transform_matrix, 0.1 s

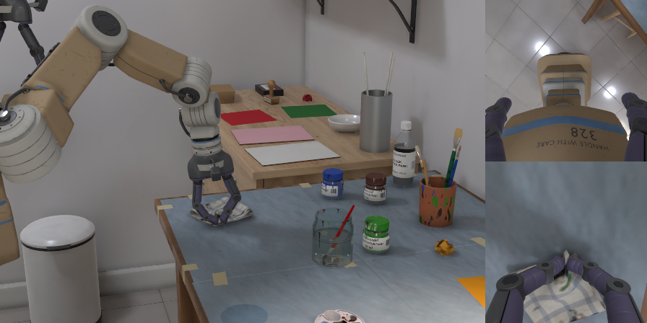R 494 -337 775, 8 -9 -99, -63 77 -12, 0, tips 0 -9 144, 0 7 144. L 283 -24 1089, 0 0 -100, 0 -100 0, 126, tips 0 75 146, 0 -74 147. Camera -699 -1101 1359, 82 48 -31, 50 -86 -1
right matrix: -0.772 -0.631 0.078 0.494 -0.636 0.766 -0.095 -0.337 0.000 -0.123 -0.992 0.775; gripper: 0.000; thumb: 0.000 -0.009 0.144; index: 0.000 0.007 0.144
left matrix: 1.000 0.001 -0.003 0.283 0.001 -1.000 0.002 -0.024 -0.003 -0.002 -1.000 1.089; gripper: 0.126; thumb: 0.000 0.075 0.146; index: 0.000 -0.074 0.147

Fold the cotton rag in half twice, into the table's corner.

right matrix: -0.772 -0.631 0.079 0.493 -0.636 0.766 -0.096 -0.337 0.000 -0.124 -0.992 0.776; thumb: 0.000 -0.002 0.141; index: 0.000 -0.003 0.139
